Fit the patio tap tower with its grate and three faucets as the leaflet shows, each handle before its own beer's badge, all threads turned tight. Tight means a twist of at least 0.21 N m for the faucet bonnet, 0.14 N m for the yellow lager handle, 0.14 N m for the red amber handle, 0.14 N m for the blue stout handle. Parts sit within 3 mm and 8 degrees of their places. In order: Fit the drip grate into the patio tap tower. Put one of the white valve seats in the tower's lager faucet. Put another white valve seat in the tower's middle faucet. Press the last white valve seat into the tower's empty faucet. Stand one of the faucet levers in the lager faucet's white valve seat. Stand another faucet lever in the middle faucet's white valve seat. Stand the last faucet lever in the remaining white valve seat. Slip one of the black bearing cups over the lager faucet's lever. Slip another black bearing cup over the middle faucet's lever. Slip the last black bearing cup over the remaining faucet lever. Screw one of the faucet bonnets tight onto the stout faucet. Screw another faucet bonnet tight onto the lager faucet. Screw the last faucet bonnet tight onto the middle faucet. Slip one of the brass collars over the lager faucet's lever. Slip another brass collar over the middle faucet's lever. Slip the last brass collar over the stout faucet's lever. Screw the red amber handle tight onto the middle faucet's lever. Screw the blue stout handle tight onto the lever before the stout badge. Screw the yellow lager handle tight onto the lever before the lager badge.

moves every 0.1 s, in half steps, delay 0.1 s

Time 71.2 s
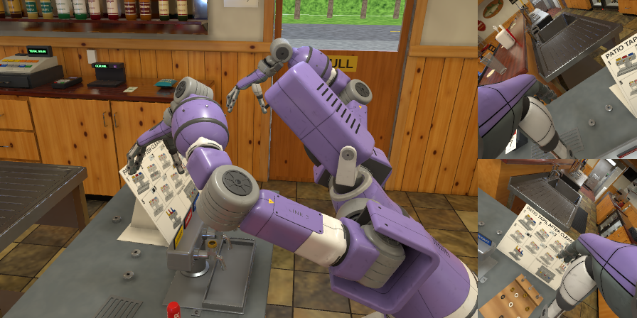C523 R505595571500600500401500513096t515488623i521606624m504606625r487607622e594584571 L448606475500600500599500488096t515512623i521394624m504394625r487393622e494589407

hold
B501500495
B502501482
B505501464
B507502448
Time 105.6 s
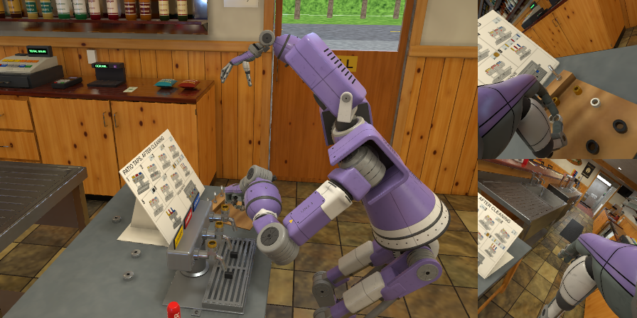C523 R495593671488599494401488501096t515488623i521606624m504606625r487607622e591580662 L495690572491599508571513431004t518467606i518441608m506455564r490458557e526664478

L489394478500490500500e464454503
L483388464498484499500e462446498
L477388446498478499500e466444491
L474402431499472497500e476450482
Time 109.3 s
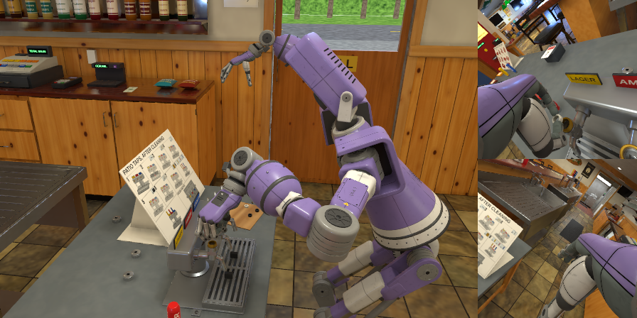C523 R495593671488599494401488501096t515488623i521606624m504606625r487607622e591580662 L482652465498600496573504568004t518467606i518441608m506455564r490458557e549621427

L499514502t500499499i501502499m500501503r500500502
L500508500m500501503r500501503
Lt500500499m500501503
Li500502499r500501502
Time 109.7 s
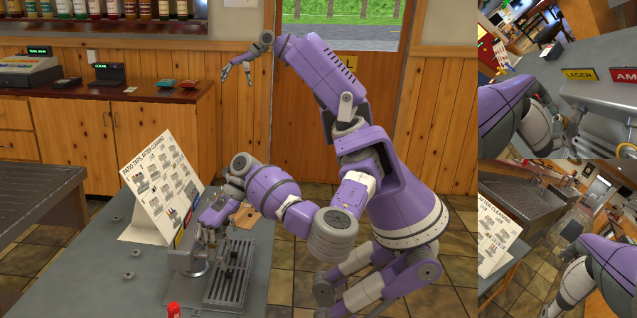C523 R495593671488599494401488501096t515488623i521606624m504606625r487607622e591580662 L482656465498600496573504568003t518467606i519441609m506456567r490458560e549622427

Lm500500502r500500502
Lr500500501
Li500501500m500500499r500500499
Lt500501500i500499500m500500499
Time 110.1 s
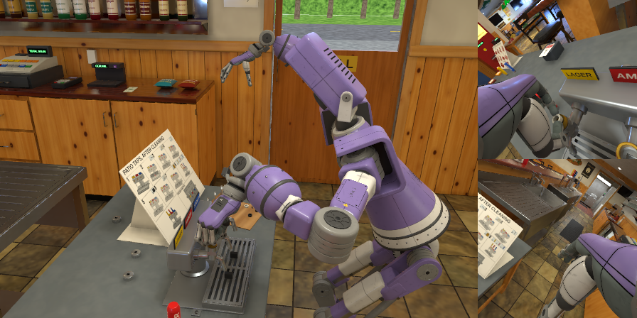C523 R495593671488599494401488501096t515488623i521606624m504606625r487607622e591580662 L482656465498600496573504568004t518467606i518441608m506457570r490459562e549622427

Li500498500
L500496500t500502501i500498500
L500480500t500503501i500497500
L500460500t500505500i500494499m500500501r500500501
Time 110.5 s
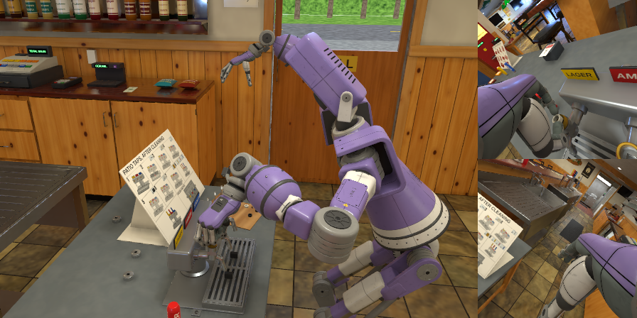C523 R495593671488599494401488501096t515488623i521606624m504606625r487607622e591580662 L482656465498600496573504568006t518469606i518439609m506457569r490459561e549622427

L500446500t500503499m500500503r500500503
L500444500t500501500i499497500m500500504r500500504
L500464500i499499500m500500504
Lr500500502
